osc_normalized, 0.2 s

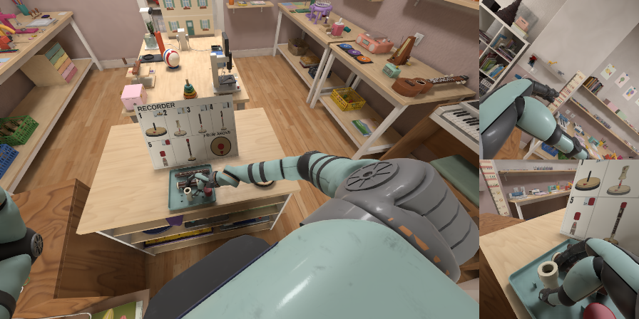R 451 -57 837, -5 77 -64, 100 7 0, 41, tips 13 13 104, 18 66 105, 4 66 105. L 518 257 1464, 100 7 1, 7 -100 -6, 81, tips 13 10 103, 18 -89 104, 3 -89 105. Base. Head -33 52. Camera 67 -41 1498, 50 -33 -80, -54 -84 1

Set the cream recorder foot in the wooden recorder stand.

[-0.003, 0.036, -0.055, 0.000, 0.000, 0.000, 0.22, 0.000, 0.013, 0.000, 0.000, -0.019, 0.000, 0.000, -0.013, 0.000, 0.000, 0.000, 0.000, 0.000, 0.000, 0.000, -1.00, 0.000, 0.000, 0.000, 0.000, 0.000, 0.000, 0.000, 0.000, 0.000, 0.000, 0.000, 0.000, 0.000, 0.000]
